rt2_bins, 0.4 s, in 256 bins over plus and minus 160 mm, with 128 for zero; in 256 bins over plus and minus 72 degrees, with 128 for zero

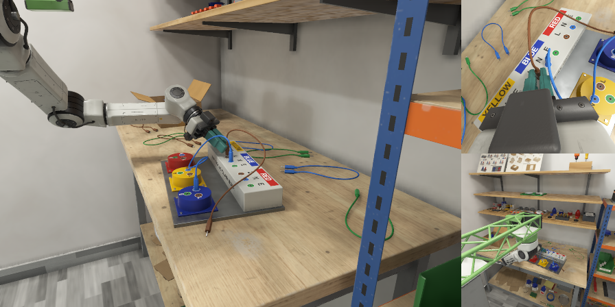R 837 119 94, 53 -63 -57, -77 -64 0, 11. Base. Camera 610 -745 387, 26 91 -33, 96 -28 -1

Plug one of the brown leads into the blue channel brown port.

0 128 128 121 128 128 128 255 128 128 128
